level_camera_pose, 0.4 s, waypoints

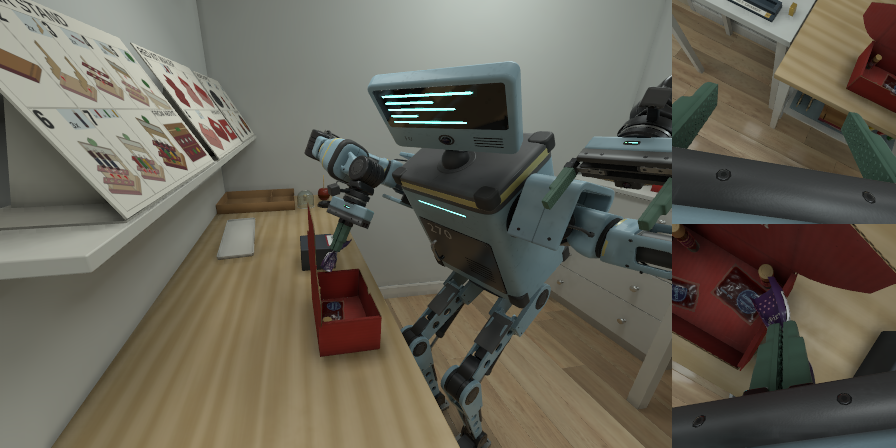R -5 334 715, -39 88 -28, -77 -14 62, 2. L 375 140 417, -65 67 -35, -43 5 90, 110. Base. Camera 478, -1 35 93, 100 1 0
R499583429461588472423486562002 L594535354435567465457505590110 B500500500

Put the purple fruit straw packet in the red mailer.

R502585411484591461403492522005
